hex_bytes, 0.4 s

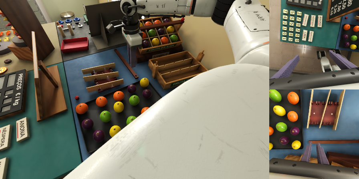R -13 416 495, 0 100 0, -33 1 94, 20. L -381 230 -23, 0 100 0, 74 0 67, 128. Base. Head -42 52. Camera 510, 0 79 62, 100 0 0

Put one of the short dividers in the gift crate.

C706C983F800800800D7E800800800800800800000800800800800800
